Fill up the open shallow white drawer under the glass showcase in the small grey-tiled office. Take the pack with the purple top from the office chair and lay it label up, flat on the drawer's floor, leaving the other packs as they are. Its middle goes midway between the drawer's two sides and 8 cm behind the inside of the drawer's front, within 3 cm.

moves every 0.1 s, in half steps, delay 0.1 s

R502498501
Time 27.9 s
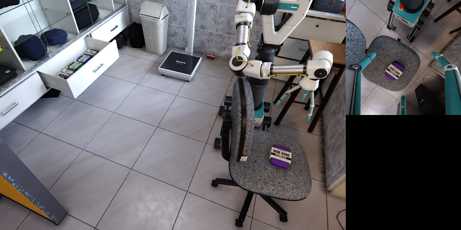C547 R667715466500600500597500476175t500404700i583548700m417548700e588668497

B498505503
B493517510
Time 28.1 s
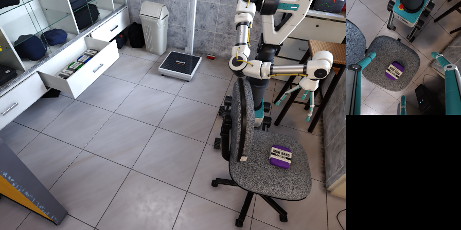C547 R668715466500600500597500476175t500404700i583548700m417548700e588668497

B487531518
B483539522
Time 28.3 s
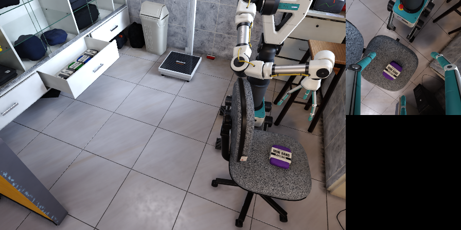C547 R673714467501600500598499478175t500404700i583548700m417548700e592668496

B484538521
B489526515
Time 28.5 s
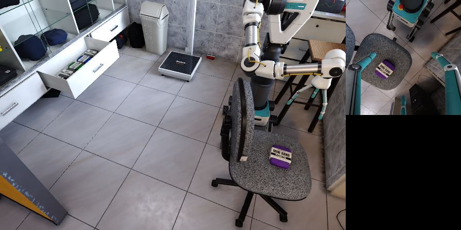C547 R688715469500600500598500481175t500404700i583548700m417548700e605667495

hold
hold
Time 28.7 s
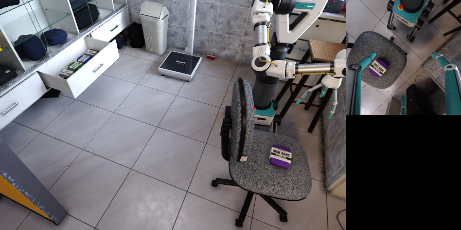C547 R698715470499600500599501483175t500404700i583548700m417548700e614667495

hold
hold
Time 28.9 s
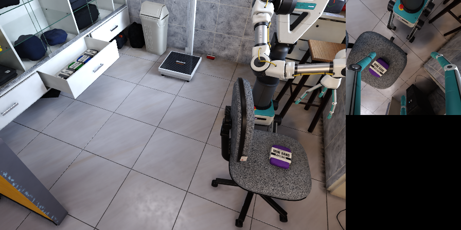C547 R695715470500600500599500483175t500404700i583548700m417548700e612668495

hold
hold
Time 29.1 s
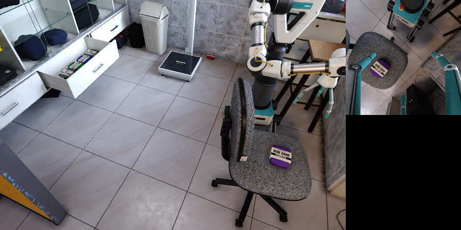C547 R693714471501600500599499483175t500404700i583548700m417548700e611668496

hold
hold
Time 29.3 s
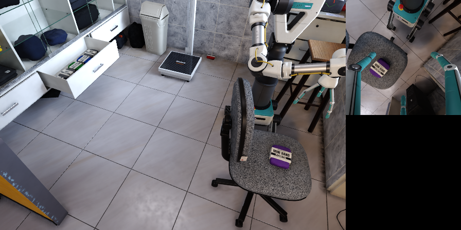C547 R694715470500600500599500483175t500404700i583548700m417548700e612668496

hold
hold
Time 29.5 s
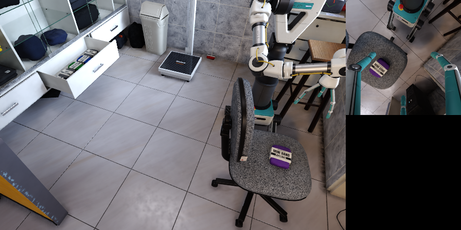C547 R694715470500600500599500483175t500404700i583548700m417548700e613668495

hold
R504500502500498500500
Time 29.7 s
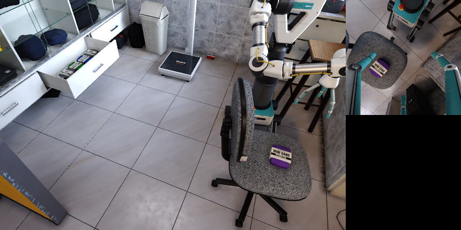C547 R694715470500600500599500483175t500404700i583548700m417548700e613668495

R505506504502494501500
R508518508504484500500e500494496
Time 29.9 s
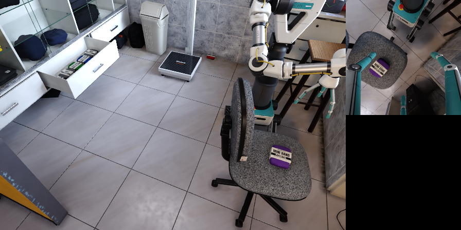C547 R694715470500600500599500483175t500404700i583548700m417548700e612668495

R511530511508472501500e500488494
R514546514511460500500e500482489
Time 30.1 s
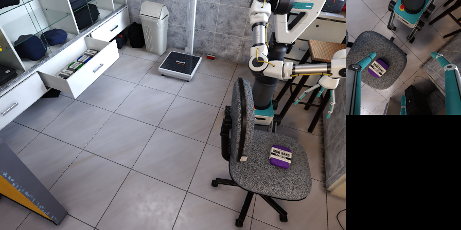C547 R695716471500600502599500488175t500404700i583548700m417548700e613668495

R515560517516450498500e501480487
R513574516519442497500e500476485
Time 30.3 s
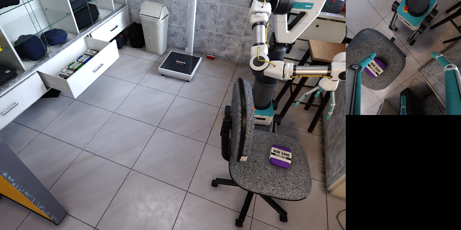C547 R696720472499600505600501499175t500404700i583548700m417548700e613666495

R505584513522438494500e500472485
R497594507521434491500e498468484
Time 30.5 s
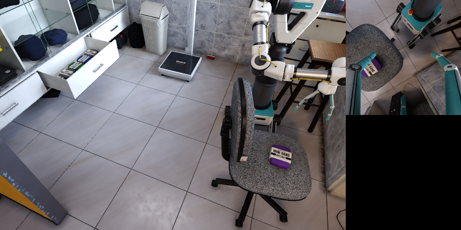C547 R697726474499599510599500515175t500404700i583548700m417548700e613665493

R486600497520434489500e497466481
R474604485518434488500e497464481
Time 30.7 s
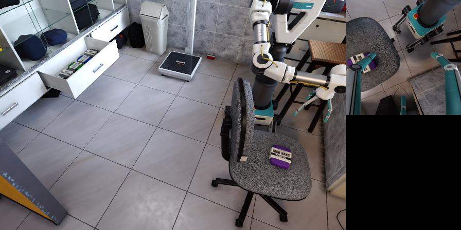C547 R696733475499599516594496533175t500404700i583548700m417548700e613662492

R460606466514438486500e497462481
R446602447509440484500e496460483
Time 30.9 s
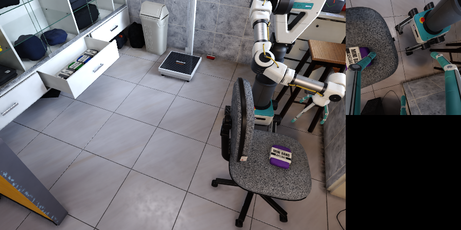C547 R694742474498598521587491549175t500404700i583548700m417548700e613659491

R433596427502446484500e493460484
R422586407496450483500e493460484
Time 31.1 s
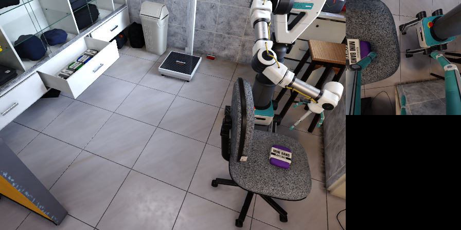C547 R690750470499597524577486562175t500404700i583548700m417548700e613656489

R411574390488454486500e491460485
R403560378481458488500e491462485
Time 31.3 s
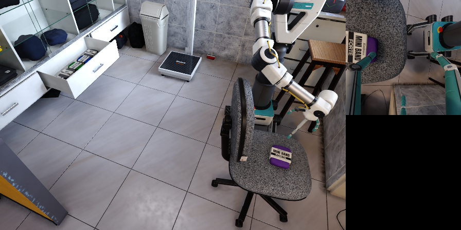C547 R684757463500597523568483572175t500404700i583548700m417548700e613653488

R399544372476460490500e490464487
R400528370474464494500e491468490
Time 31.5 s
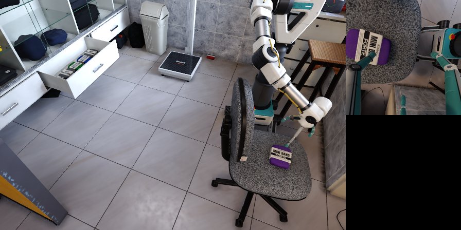C547 R677762453501598519558484580175t500404700i583548700m417548700e612650487

R408514377473468497500e495472491
R419504393476474501500e496476494
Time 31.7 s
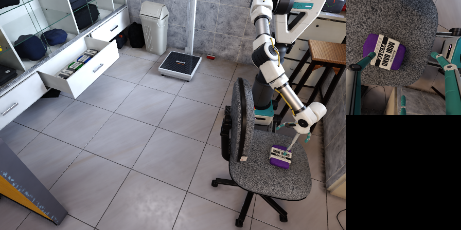C547 R669765442501599512550489586175t500404700i583548700m417548700e611647486

R433498412478480502500e496482494
R451494434484486502500e497488497
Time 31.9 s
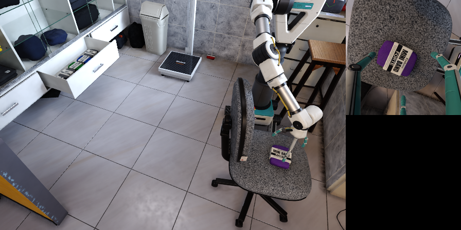C547 R662765433501600506544494590175t500404700i583548700m417548700e611645485

R471494460e501494498
R486496481
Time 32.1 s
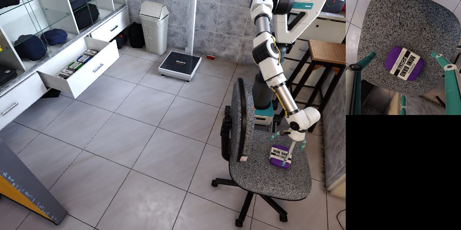C547 R658765428500600502540498591175t500404700i583548700m417548700e610643485

R496496494497498501500
hold
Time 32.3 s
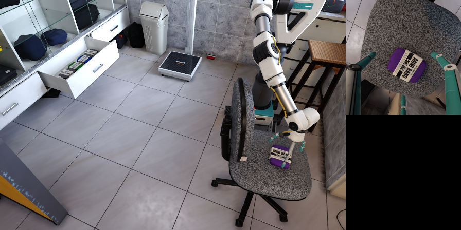C547 R657765426500600501540499592175t500404700i583548700m417548700e610643485

hold
hold
hold
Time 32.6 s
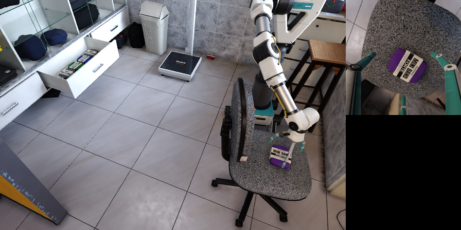C547 R657765426500600500539500592175t500404700i583548700m417548700e610643484

hold
hold
R505496504
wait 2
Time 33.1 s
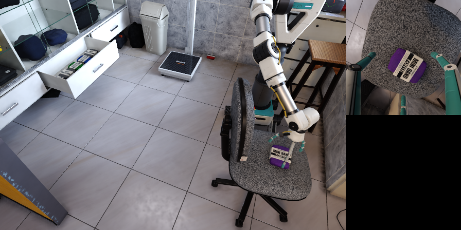C547 R657765426500600500539500592175t500404700i583548700m417548700e610643484

hold
hold
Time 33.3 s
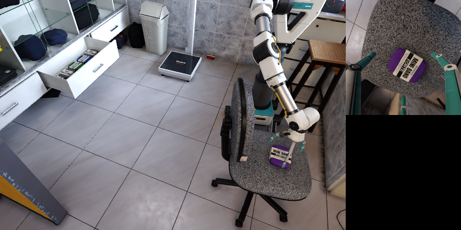C547 R657765426500600500539500592175t500404700i583548700m417548700e610642484

R501514503t500504500i496498500m504498500
R503532503500498500500t500510500i491495500m509495500e510544513
R502556505t500512500i490494500m510494500
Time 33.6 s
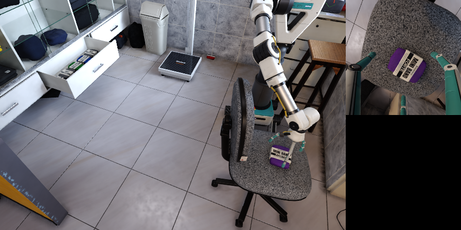C547 R657765426500600500539500592175t500405700i582547700m418547700e611643484

R501570507t500511500i491494500m509494500
R501568507499500502500t500511500i490495500m510494500
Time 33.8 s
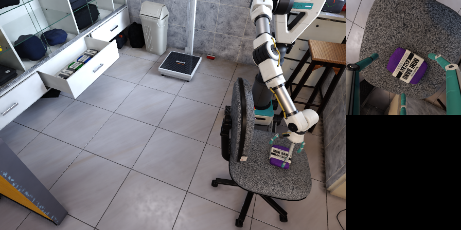C547 R658769426500600500539500592159t500414700i574543700m426543700e612647486

R502558505t500511500i490495500m510495500
R503546503t500511500i490495500m510495500
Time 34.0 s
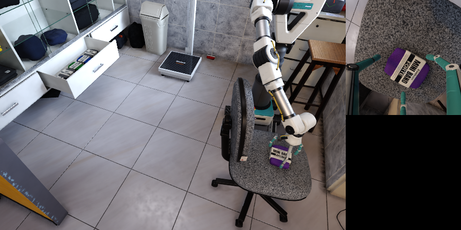C547 R657775427500600501539499592146t500421700i569540700m431539700e614652487

R501536503497500501500t500511500i491494500m510495500
Rt500511500i499499500m499500500
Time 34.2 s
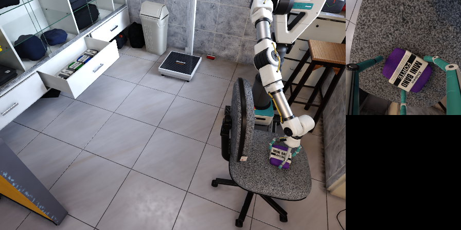C547 R657779427500600501539500592132t500428700i562536700m437536700e617656489

R501512503t500511500i501501500
Rt500501500i496499501m504498501
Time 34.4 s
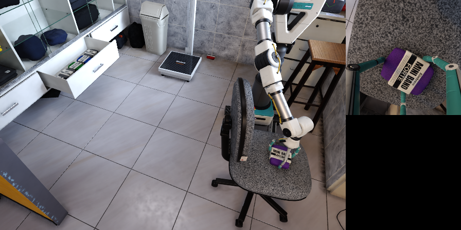C547 R658781427500600500539500592126t500435700i562535699m438535699e618657489

Rt500502500i488494501m511494501
Rt500506500i485491501m516491501
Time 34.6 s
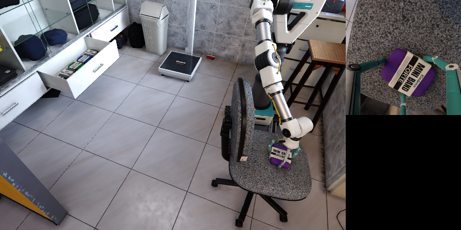C547 R658782427499600500539500592124t500439700i562536700m437536700e619658490

Rt500509500i483491501m518491501
hold
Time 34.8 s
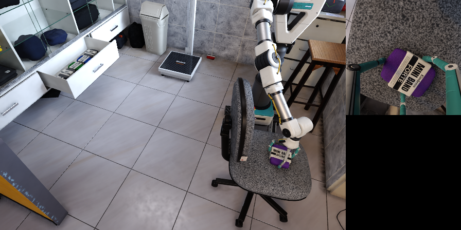C547 R658782427499600500539500592120t500439700i560533700m440533700e619658490

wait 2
Rt500508500m515492500
Rm514492500
hold
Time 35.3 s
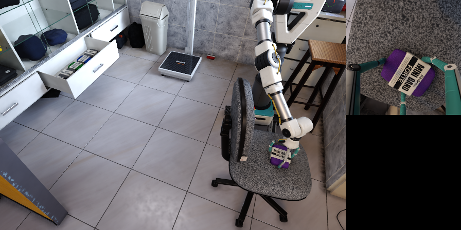C547 R658782427499600500539500592116t500439699i558533700m442533700e619658490

hold
R501474503i488492500m512492500
R500450504499498502500
R500420522497496501500i490492500m511492500
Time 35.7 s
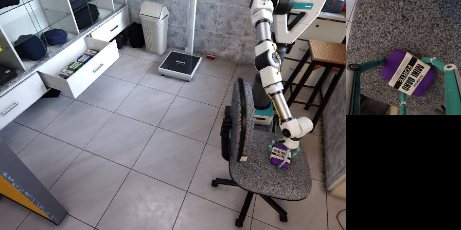C547 R658782427499600500539500592116t500439699i557533700m443533700e618658489

R499404549500494500500
R496410587500490500500
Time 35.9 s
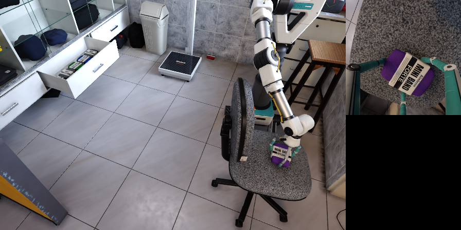C547 R658777428499600499538501593115t500439699i556532700m443532700e614653487

R495428621502488501500t500509500i491492500m509492500
R496444641503486499500e410432504
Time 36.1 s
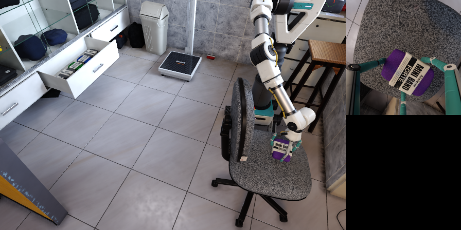C547 R657769433499600498536502593114t500439699i556532700m444532700e607644485

R496452650503484499500e420444510
R496454652503484499500i492491501m508492501e427454513
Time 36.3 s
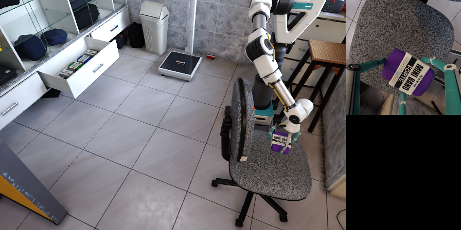C547 R657765443499600498532502595114t500439699i556532700m444531700e600637485

R495456654503484499500e432468517
R496458652502484501500e439476518
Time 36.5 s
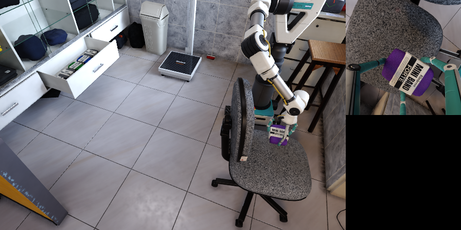C547 R656761455500600498528502596113t500439699i556531700m444531700e594633486

R495458647502484501500e450478516
R496462630502486501500e466476510
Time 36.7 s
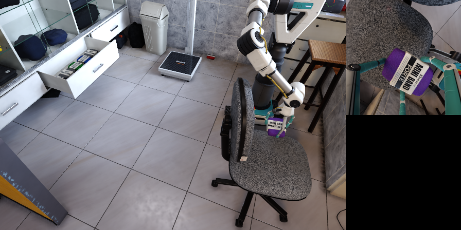C547 R656758467500600498524502597113t500439699i557530700m444529700e588630487

R497466611503488499500e477478508
R499478575
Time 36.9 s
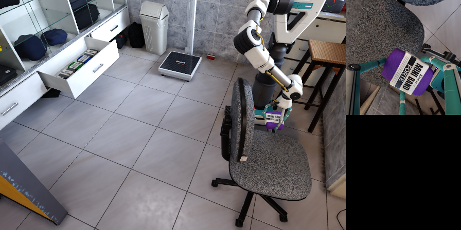C547 R655755477500600498520502598112t500439699i557530700m445529700e585628488

hold
R501494518
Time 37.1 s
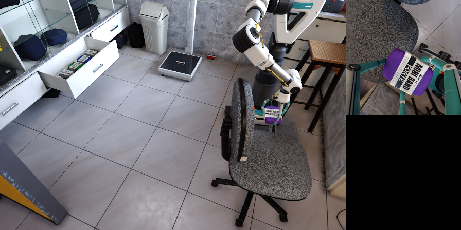C547 R655753485500600499517501598112t500440699i557530700m445529700e584626489

Rt500509501i492492500m506495500
R500498504502500501500
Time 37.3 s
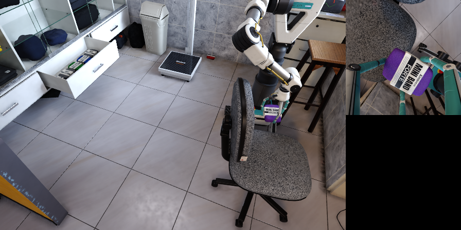C547 R655752487501600499517501599112t500440699i557530700m445529700e584626489

R501498503
hold
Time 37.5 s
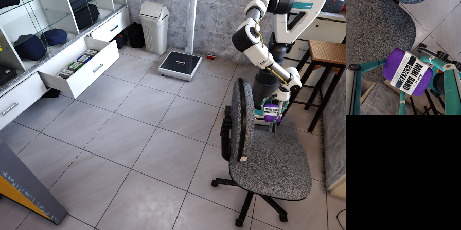C547 R655752487500600499517501599112t500440700i557529700m445529700e584626489

E498500
E485500
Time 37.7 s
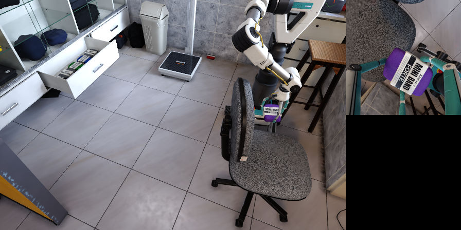C547 R655752487500600500517500599111t500441700i557529700m445529700e584626489

E461500
E429500
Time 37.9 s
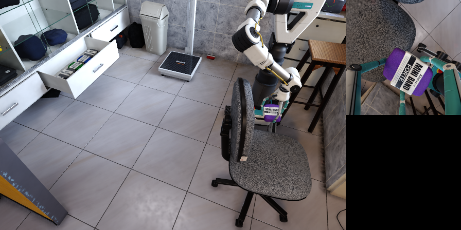C547 R655752487500600500517500599111t500441700i557529700m445528700e584626489

E398500
E371500
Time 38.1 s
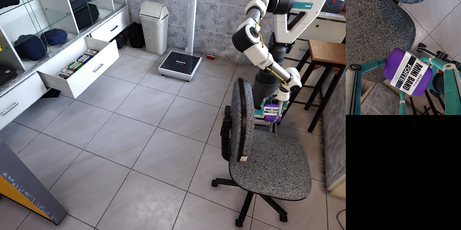C547 R655752487500600500517500599111t500441700i557529700m445528700e584626489

E352500
Rt500513499i486490499m511493499 E343500
